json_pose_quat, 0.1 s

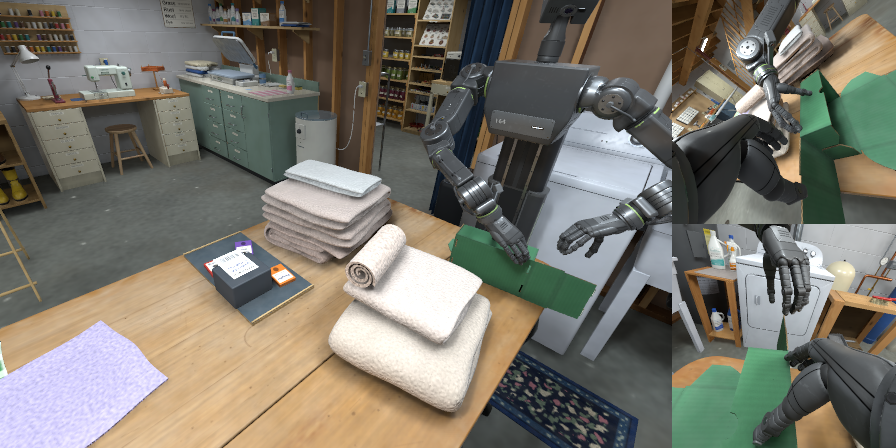R 441 159 142, -48 8 -87, 25 97 -5, 81, tips 12 -11 103, 18 90 104, 4 89 106, -11 90 102, -23 86 87. L 416 298 191, 12 -9 -99, -55 82 -14, 55, tips 12 -6 105, 18 -73 105, 4 -73 105, -10 -73 102, -23 -75 92. Base. Camera 1342 330 654, -63 -59 -51, -70 71 3
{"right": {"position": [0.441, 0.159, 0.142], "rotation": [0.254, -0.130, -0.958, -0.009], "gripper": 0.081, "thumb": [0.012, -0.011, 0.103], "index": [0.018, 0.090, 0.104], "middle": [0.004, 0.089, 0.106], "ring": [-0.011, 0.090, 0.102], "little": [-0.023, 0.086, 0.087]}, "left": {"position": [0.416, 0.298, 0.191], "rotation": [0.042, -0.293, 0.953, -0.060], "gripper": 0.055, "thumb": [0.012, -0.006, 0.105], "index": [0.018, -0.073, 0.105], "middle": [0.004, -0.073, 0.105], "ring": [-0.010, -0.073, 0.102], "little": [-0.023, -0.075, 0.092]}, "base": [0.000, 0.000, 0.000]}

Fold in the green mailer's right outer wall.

{"right": {"position": [0.440, 0.159, 0.134], "rotation": [0.254, -0.135, -0.958, 0.003], "gripper": 0.073, "thumb": [0.011, -0.006, 0.105], "index": [0.011, 0.086, 0.105], "middle": [0.004, 0.089, 0.105], "little": [-0.023, 0.087, 0.086]}, "left": {"position": [0.417, 0.298, 0.190], "middle": [0.003, -0.074, 0.105], "little": [-0.023, -0.075, 0.091]}}
